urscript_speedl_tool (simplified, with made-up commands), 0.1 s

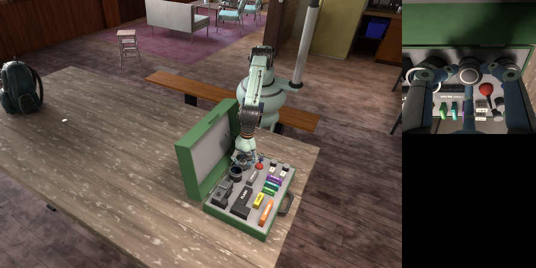R 205 833 897, 0 100 -1, 88 1 48, 43, tips 0 -29 146, 26 15 146, -25 15 146. Base. Camera 921, 1 60 80, 100 -1 0

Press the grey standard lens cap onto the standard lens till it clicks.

speedl(in_tool([0.000, 0.000, 0.000, 0.00, 0.00, 0.00]), a=5)
rq_move(173)
set_thumb([0.000, -0.013, 0.002])
set_index([0.021, 0.011, -0.009])
set_middle([-0.023, 0.012, -0.007])
set_base([0.000, 0.000, 0.00])
